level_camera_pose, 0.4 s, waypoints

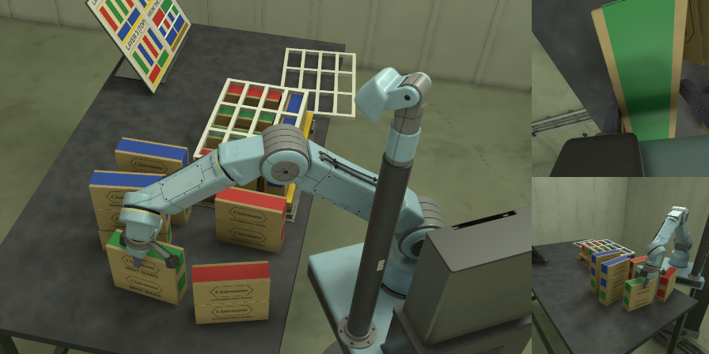R -265 1211 919, -16 99 6, 32 -1 95, 72. Base. Camera 2072, 2 71 70, 100 -3 0
R434803480484599506532499595072 B500500500

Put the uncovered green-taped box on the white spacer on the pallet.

R434803480484599506533499595032
